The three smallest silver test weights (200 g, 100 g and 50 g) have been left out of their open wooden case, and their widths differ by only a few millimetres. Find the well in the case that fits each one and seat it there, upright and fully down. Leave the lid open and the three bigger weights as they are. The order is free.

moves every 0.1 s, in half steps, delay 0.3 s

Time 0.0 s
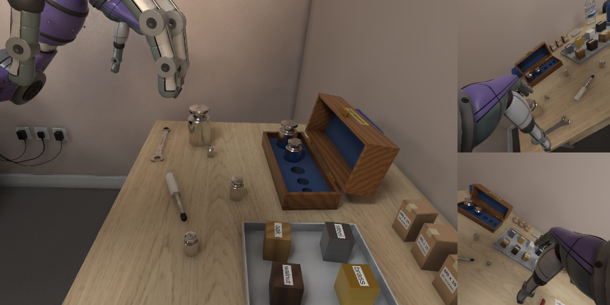C531 R479512307500600500600500501096t515488623i521606624m504606625r487607622e462485234 L459538409500600500400500499096t515512623i521394624m504394625r487393622e387545409

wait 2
Li501500500r500511501
Li502500500m501500500r500542494
Li502500500m502500500r502563467
Lr503550448
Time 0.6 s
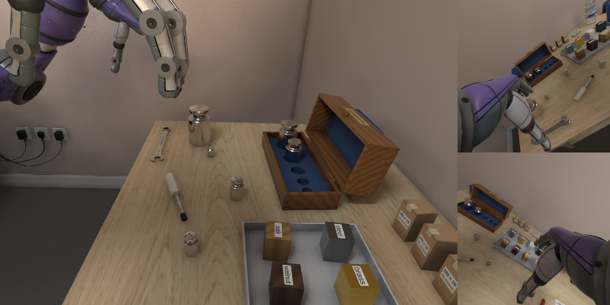C531 R479512307500600500600500501096t515488623i521606624m504606625r487607622e462485234 L459538409500600500400500499096t515512623i521394624m504394625r487394622e387545409

Lr502522457
Lr501502478
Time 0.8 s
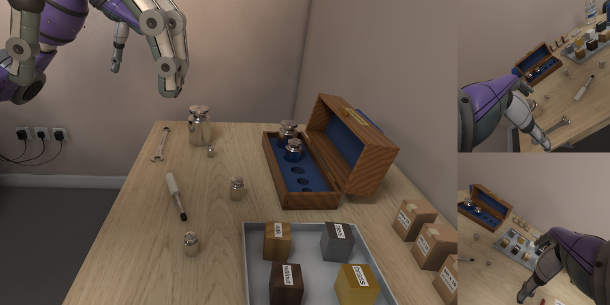C531 R479512307500600500600500501096t515488623i521606624m504606625r487607622e462485234 L459538409500600500400500499096t515512623i523395624m505394625r487424619e387545409

Lr500499492
Li500502501
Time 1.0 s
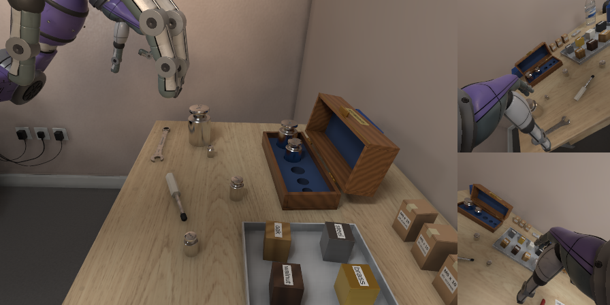C531 R479512307500600500600500501096t515488623i521606624m504606625r487607622e462485234 L459538409500600500400500499096t515512623i523394624m506394625r490460580e387545409

L509506493500502500500t500494501i500509501m500506500
L525516480500506500500t500489501i500514501m500512500
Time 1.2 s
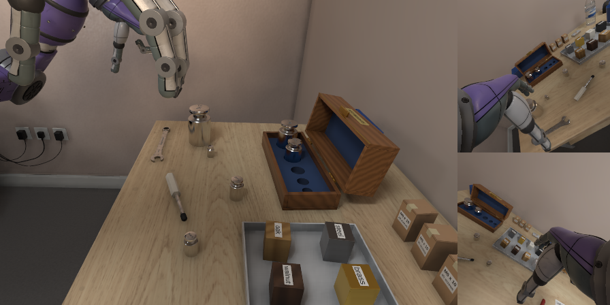C531 R479512307500600500600500501096t515488623i521606624m504606625r487607622e462485234 L459538409500600500400500499096t515512623i523394624m506394625r490460569e387545409

L544528466501512498500t500488501i501512500m500512500
L562540452499518497500t500487500i501510500m500512500
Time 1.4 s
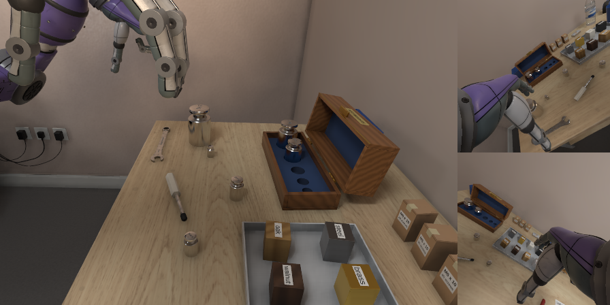C531 R479512307500600500600500501096t515488623i521606624m504606625r487607622e462485234 L459538409500600500400500499096t515512623i523396625m506394625r490460566e387545409

L574546443499522497500t500488500i500511500m500512500
L577550440499522497500t500487500i500511500m500512500
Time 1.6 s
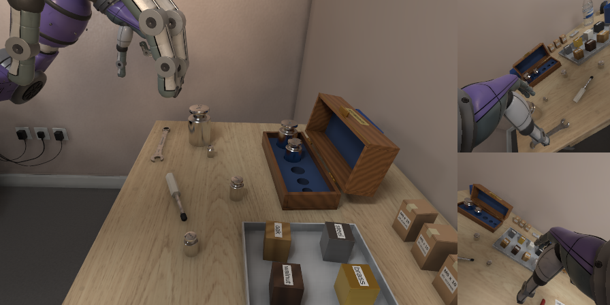C531 R479512307500600500600500501096t515488623i521606624m504606625r487607622e462485234 L462540406500600500400500502084t515504624i523407626m506403625r490460566e387545410

L578550439500522496500t500488500i500511500m500512500
L577550440500522496500t500489500i500505500m500511500
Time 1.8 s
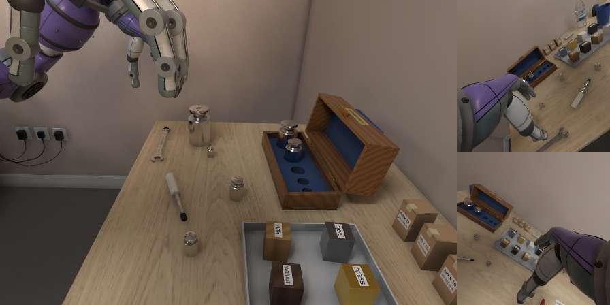C531 R479512307500600500600500501096t515488623i521606624m504606625r487607622e462485234 L469544401501600500400501509070t515496624i524412626m506410625r490460566e388544410

L580550439498522495500t500497500i500505500m500505500
L580550439497522497500t500498500m501503500
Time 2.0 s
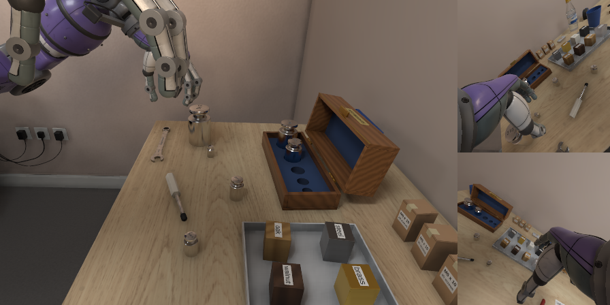C531 R480512307500600500600500501096t515488623i521606624m504606625r487607622e462485235 L478550394501600500401501517055t515488624i524420626m506418625r490460566e390540411

L580552439497522497500t500498500m500502500
L577552440500522496500t501487498i499507499m500508498r500500498
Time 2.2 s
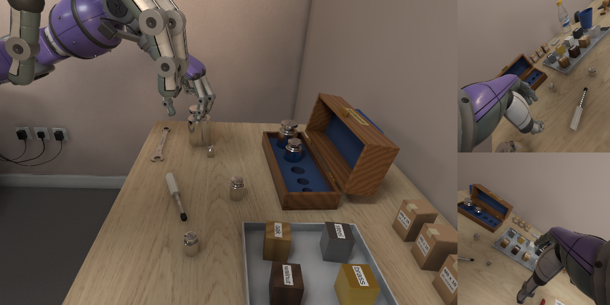C531 R479512307500600500600500501096t515488623i521606624m504606625r487607622e462485234 L486555388502600500403502525043t515482624i524424626m506425625r490460566e394535412

L571550446500518496500t500498500i500502500m500502500r500500499e576438481
L562546453498516495500i500499500m500498500r500500501
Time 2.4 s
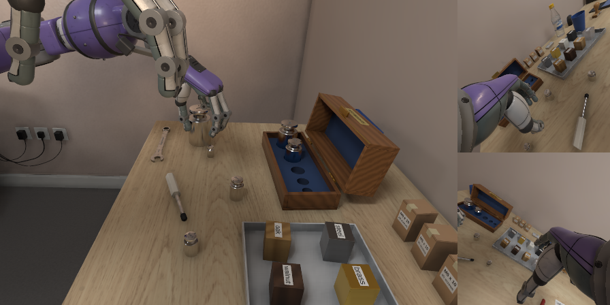C531 R479512307500600500600500501096t515488623i521606624m504606625r487607622e462485234 L495560381502600499406502533041t515482624i524426626m506426625r490460566e399527412

L546540465498510495500m500496501r500500501
L531530476i500498500
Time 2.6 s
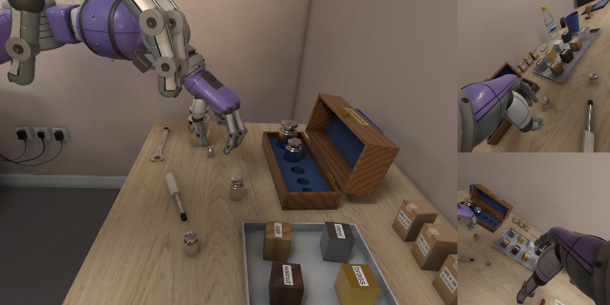C531 R479512307500600500600500501096t515488623i521606624m504606625r487607622e462485235 L503566375503600499409503540030t516475624i523430625m506430624r490460565e407517410

L518518488501502498500t500501500
L508508497
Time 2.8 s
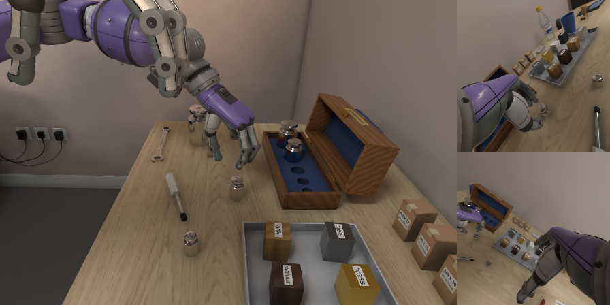C531 R480512307500600500600500501096t515488623i521606624m504606625r487607622e462485234 L508571370504600498411504545035t515478624i524428625m506428625r490460566e415513408

hold
hold
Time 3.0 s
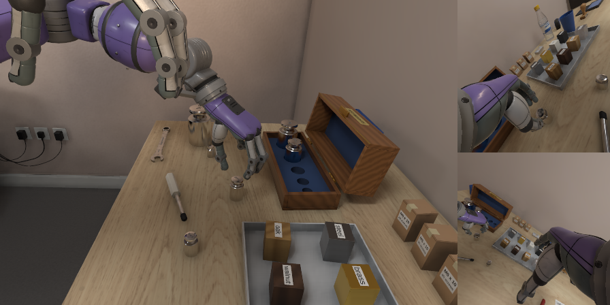C531 R480512307500600500600500501096t515488623i521606624m504606625r487607622e462485234 L511574368504600498411505546037t515479624i524427625m506427625r490460566e420511406

L498502499
L498516499498500499500
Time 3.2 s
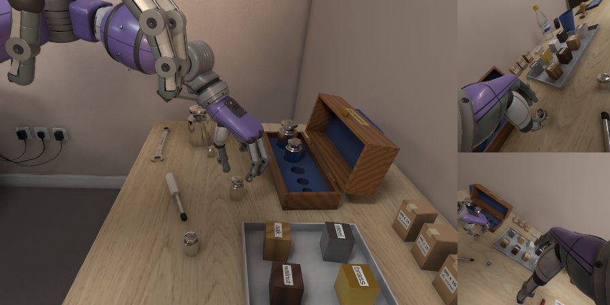C531 R480512307500600500600500501096t515488623i521606624m504606625r487607622e462485234 L512574368504600498411505546037t515479624i524427625m506427625r490460566e421511406

L500532500498498499500t500497500i500503500m500503500
L499538502t500495500i500505500m500505500
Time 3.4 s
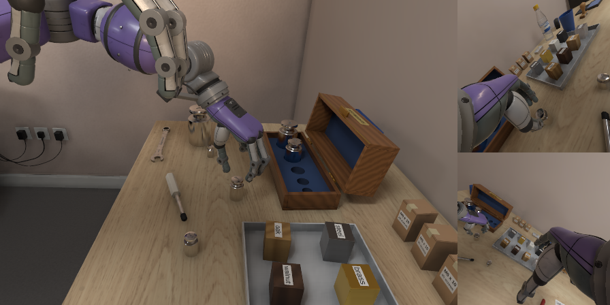C531 R479512307500600500600500501096t515488623i521606624m504606625r487607622e462485234 L512574368505600498411505546037t515479624i524427625m506427625r490460566e421511406

L500534500t500495500i500505500m500505500
L500520500t500496500i500505500m500505500
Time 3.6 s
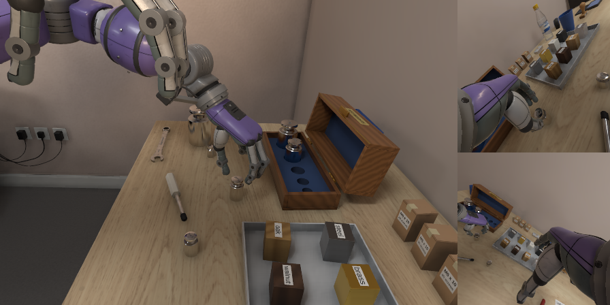C531 R479512307500600500600500501096t515488623i521606624m504606625r487607622e462485234 L512577368505600497411506546037t515479624i524427625m506427625r490460566e421511406

L500508500t500496500i500505500m500505500
Lt500501500i500505500m500505500
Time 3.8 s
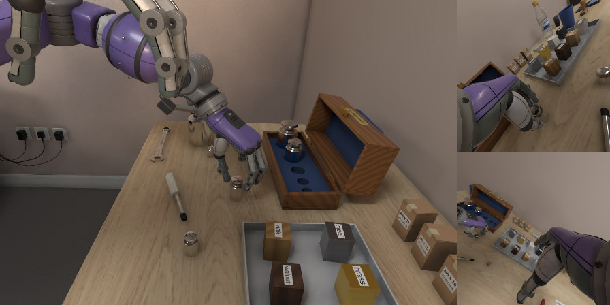C531 R480512307500600500600500501096t515488623i521606624m504606625r487607622e462485234 L512581368505600497411506545030t515476624i524431625m506430625r490460566e422512406

Li500506500m500505500
Li500500499m500505500
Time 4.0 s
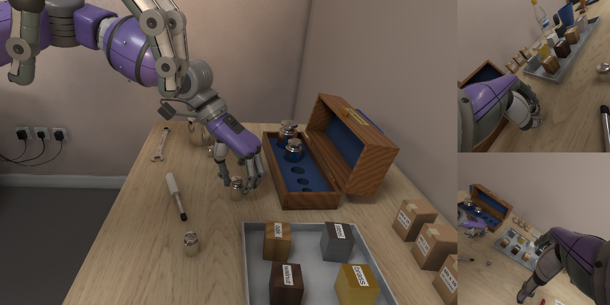C531 R480512307500600500600500501096t515488623i521606624m504606625r487607622e462485234 L512582368505600497411506545026t515474624i524434625m506433625r490460566e422513406

Lt500494499i500502499m500501499
Lt501485497i499505498m500503498r500500498
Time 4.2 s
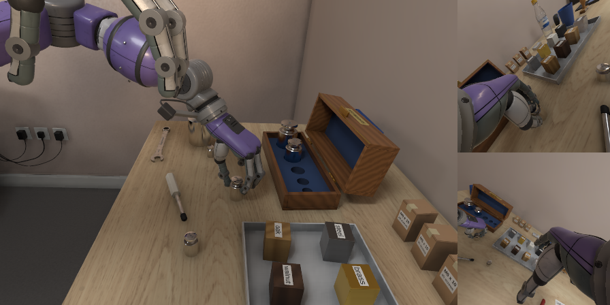C531 R479512307500600500600500501096t515488623i521606624m504606625r487607622e462485234 L512582368505600497411506545024t515475625i524435626m506436626r490460566e422513406

Lt502483496i499507498m500504497r500500497
Lm500505497r500500497
Li499508498m500506497r500500497
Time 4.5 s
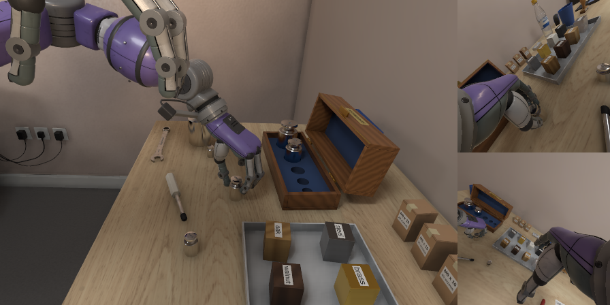C531 R480512307500600500600500501096t515488623i521606624m504606625r487607622e462485234 L512582368505600497411506545024t515476624i524436625m506438626r490460566e422513406

Lm500506498r500500497
Lr500500497
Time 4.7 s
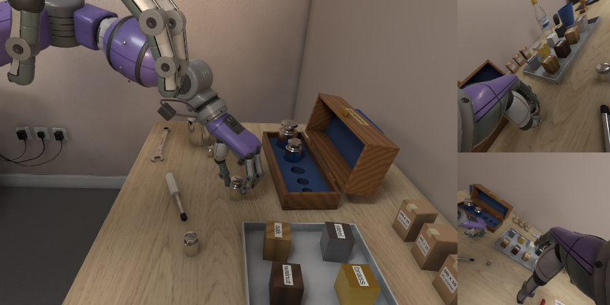C531 R479512307500600500600500501096t515488623i521606624m504606625r487607622e462485234 L512583368505600497411506545021t515473624i524436625m506437625r490460565e422513406

L500498500
L500488500r500499497
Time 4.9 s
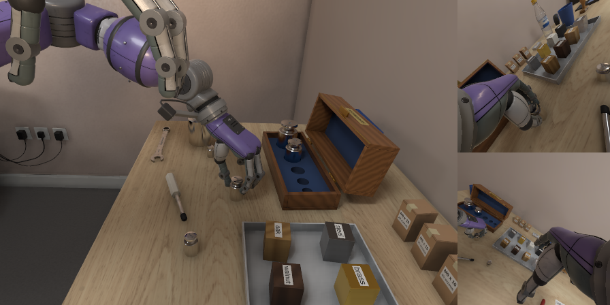C531 R480512307500600500600500501096t515488623i521606624m504606625r487607622e462485234 L512583368505600497411506545021t515473624i524436625m506438625r490460563e422513406

L504474501
L516456509t501485496r500499498
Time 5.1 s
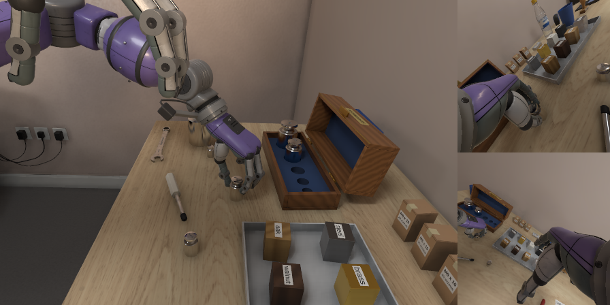C531 R479512307500600500600500501096t515488623i521606624m504606625r487607622e462485234 L512583368505600497411506545021t515473624i524436625m506438625r490460560e422513406

L530446516500502500500t501484496i498509498m499507498r500499498
L553448530500504500500t502482495i498510497m499508497
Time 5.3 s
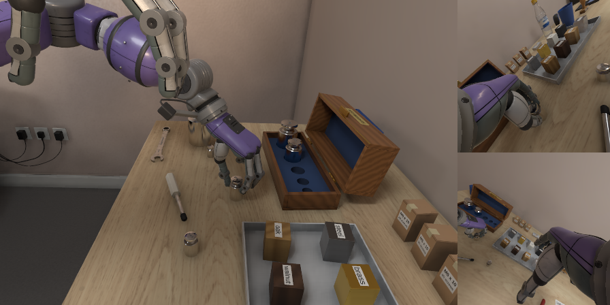C531 R480512307500600500600500501096t515488623i521606624m504606625r487607622e462485234 L512582368505600497411505545021t515473624i524436625m506438625r490459559e422512406

L573458540500506500500t502480494i498511496r500499499
L584470544m500508496
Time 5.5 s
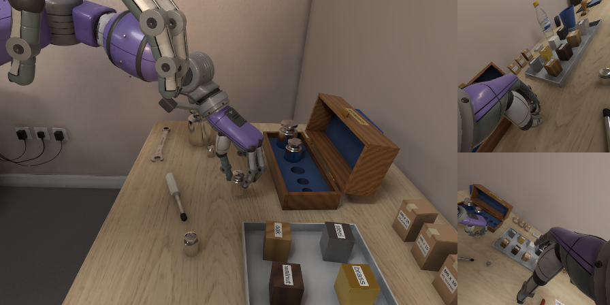C531 R480512307500600500600500501096t515488623i521606624m504606625r487607622e462485234 L512579368505600497411506545021t515473624i524436625m506438625r490459558e422511405

L589480546500504500500i498511497
L584494544500504500500
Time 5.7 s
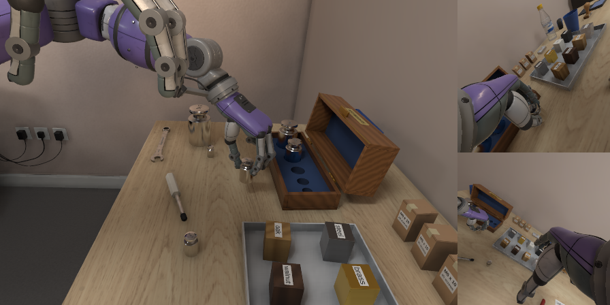C531 R479512307500600500600500501096t515488623i521606624m504606625r487607622e462485234 L518572372505600497412506547020t515473624i524436626m506438625r490458556e425510404

L578506542501504498500
L560522533503504499500
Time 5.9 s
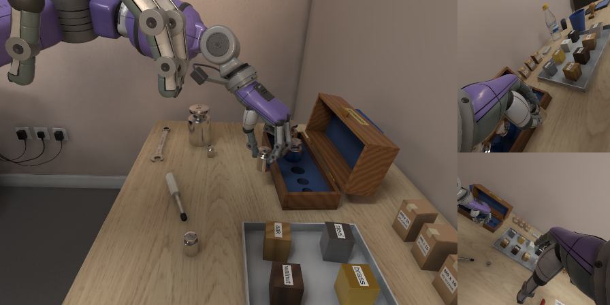C531 R480512307500600500600500501096t515488623i521606624m504606625r487607622e462485234 L527568376505600497413506548020t515473624i524437625m506438625r490457556e433510400

L542532523
L522532515
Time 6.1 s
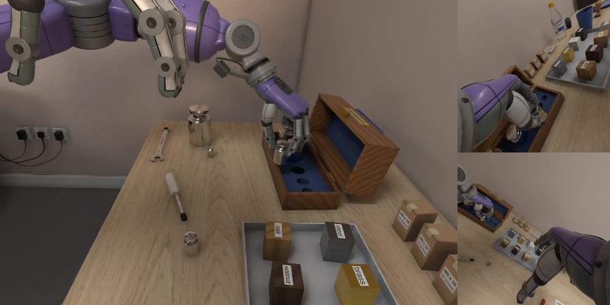C531 R479512307500600500600500501096t515488623i521606624m504606625r487607622e462485234 L536567381504600496414505550020t515473624i524437626m506438625r490457556e442512394

L510526508
L503516503
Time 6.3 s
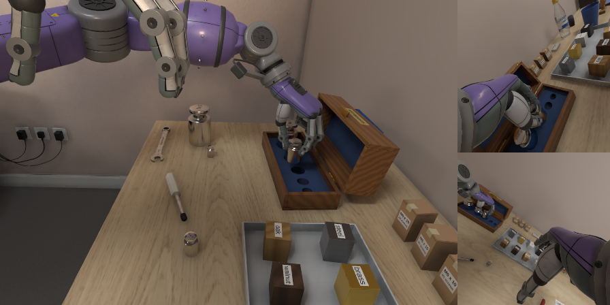C531 R480512307500600500600500501096t515488623i521606624m504606625r487607622e462485234 L543570384504600496415505552020t515473624i524437626m506438625r490457556e450516387

hold
hold
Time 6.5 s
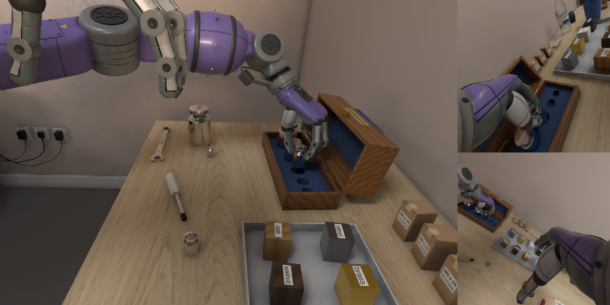C531 R480512307500600500600500501096t515488623i521606624m504606625r487607622e462485234 L546573386504600497415505552020t515473624i524437626m506438625r490457556e454520383

hold
hold
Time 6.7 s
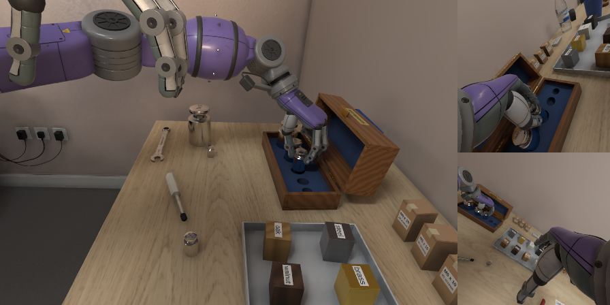C531 R480512307500600500600500501096t515488623i521606624m504606625r487607622e462485234 L546576386504600497415505552020t515473624i524437626m506438625r490457556e455522383

hold
L498498499
L498500499
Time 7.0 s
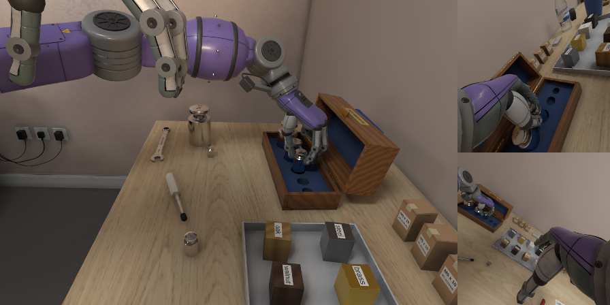C531 R480512307500600500600500501096t515488623i521606624m504606625r487607622e462485234 L546576386504600497414505552020t515473624i524437626m506438625r490457556e455522383

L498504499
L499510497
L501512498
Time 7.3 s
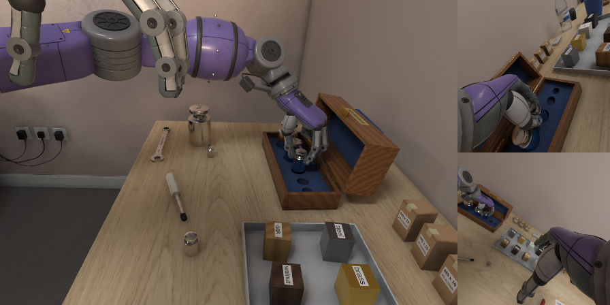C531 R480512307500600500600500501096t515488623i521606624m504606625r487607622e462485234 L546576386504600497414505552020t515473624i524437626m506438625r490457556e455521383

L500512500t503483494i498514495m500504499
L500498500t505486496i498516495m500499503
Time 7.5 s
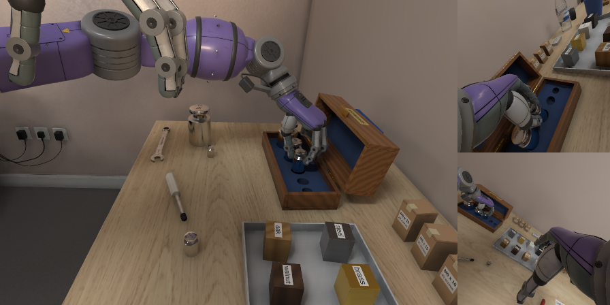C531 R480512307500600500600500501096t515488623i521606624m504606625r487607622e462485234 L546576386504600497414505552020t515473624i524437626m506438625r490457556e454521383

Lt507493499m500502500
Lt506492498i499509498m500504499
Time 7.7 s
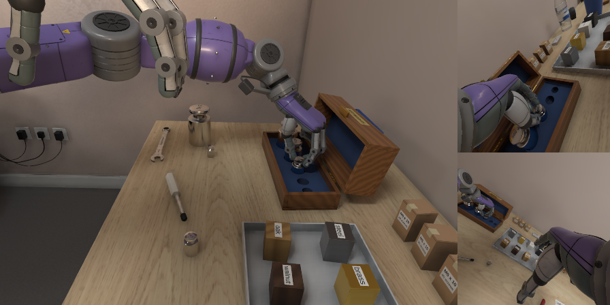C531 R479512307500600500600500501096t515488623i521606624m504606625r487607622e462485234 L546577386505600497414505551010t513466623i524437626m506446621r490457556e455522383

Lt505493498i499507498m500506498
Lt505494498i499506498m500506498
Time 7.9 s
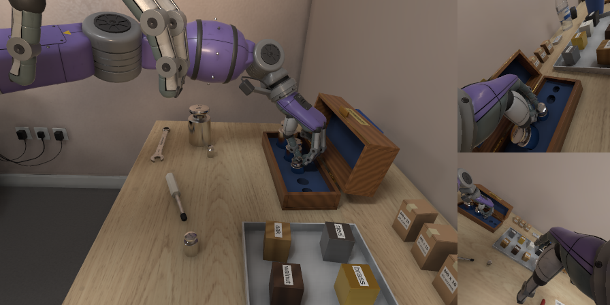C531 R480512307500600500600500501096t515488623i521606624m504606625r487607622e462485234 L547577387505600497414506551001t511459620i523441625m506445623r490457556e455522383

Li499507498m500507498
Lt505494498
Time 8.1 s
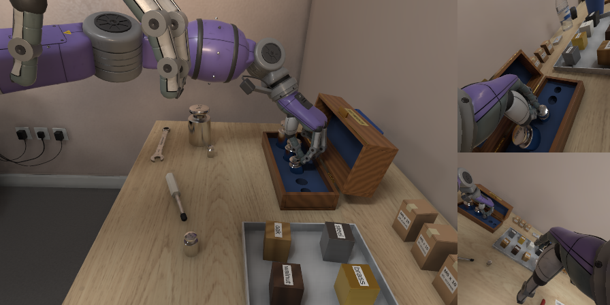C531 R480512307500600500600500501096t515488623i521606624m504606625r487607622e462485234 L547577386505600497414506551000t512455620i523446624m506445623r490457556e455522383

Lt504498500i499504499m499504498r500500501
L497498501t503509503i500494500m500495500r500501505
L497496501t503521505i501486501m500485501r500503507
Lt503524504i502483501m500484501r500501506
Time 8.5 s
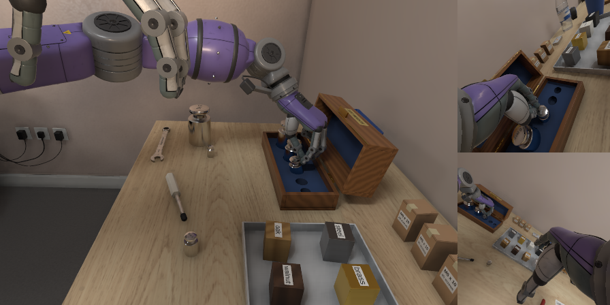C531 R480512307500600500600500501096t515488623i521606624m504606625r487607622e462485234 L547577386505600497414506551000t512454619i523447624m507446624r490457556e455522383

Lt503523503i500487501r500501505
Lt502512501
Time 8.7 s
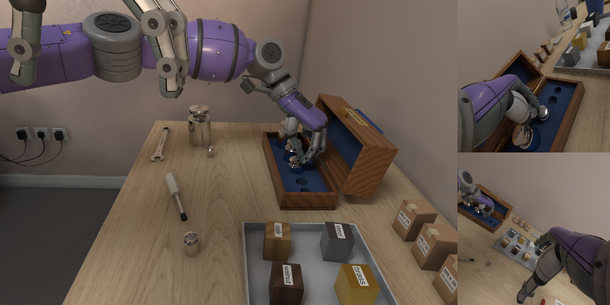C531 R480512307500600500600500501096t515488623i521606624m504606625r487607622e462485234 L547576386505600497414506551000t512454620i523446625m506445624r490457557e455522383

Lt500503500i499498500
Lt500498500r500500501
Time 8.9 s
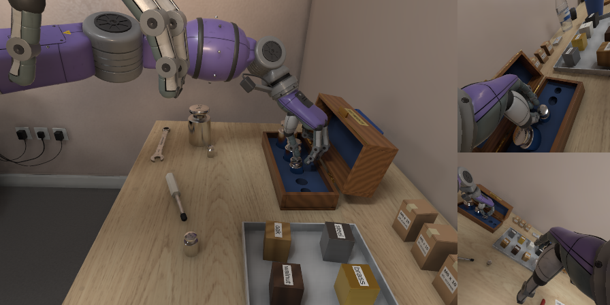C531 R480512307500600500600500501096t515488623i521606624m504606625r487607622e462485234 L547576386504600497414505552022t514470624i524434625m506433625r490460563e455522382

L500498500
L497488497
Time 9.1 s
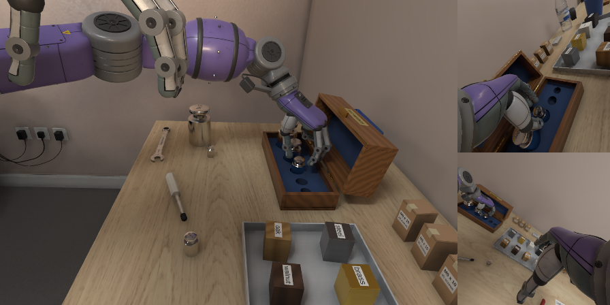C531 R479512307500600500600500501096t515488623i521606624m504606625r487607622e462485234 L546576386504600497414505552037t515480624i524428626m506429625r490460565e455522382

L491474490
L475468475
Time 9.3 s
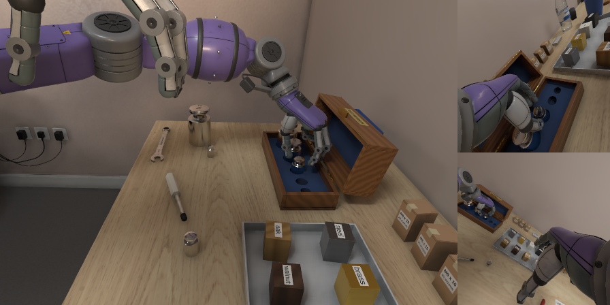C531 R480512307500600500600500501096t515488623i521606624m504606625r487607622e462485234 L546576386504600497414505552036t515479624i523428626m506428625r490460566e455522382

L457472457500496500500
L442480445500494500500
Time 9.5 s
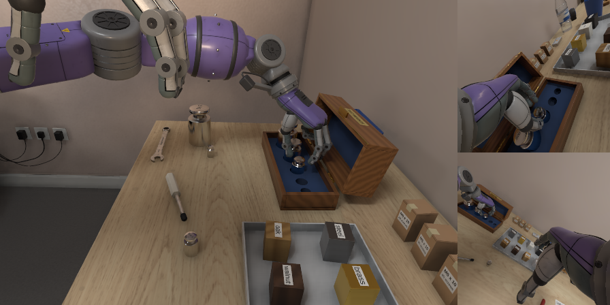C531 R480512307500600500600500501096t515488623i521606624m504606625r487607622e462485234 L546574386504600497414505552036t515479624i523428626m506428625r490460566e455521383

L434490433498492499500
L428498426497490501500
